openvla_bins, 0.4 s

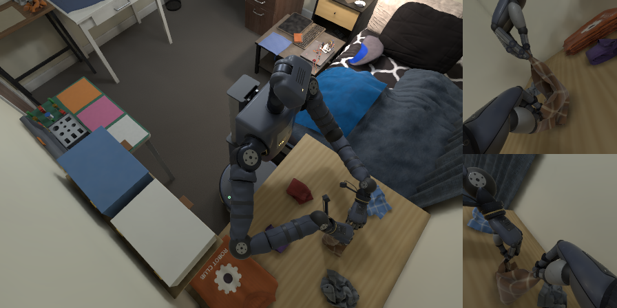R 478 345 1072, 22 47 85, 94 13 -31, 0, tips 14 43 125, 22 49 125, 6 50 127, -13 47 122, -27 49 109. L 563 345 1202, -9 70 71, 34 -65 68, 0, tips 15 -55 118, 22 -58 126, 3 -52 124, -12 -49 121, -28 -51 109. Base. Camera 1310, -3 -44 -90

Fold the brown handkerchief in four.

135 116 118 127 132 126 0 128 128 128 128 128 128 128 128 128 128 128 128 128 128 128 141 92 108 130 111 95 0 128 128 128 128 128 128 128 128 128 128 129 128 128 128 128 128 128 128
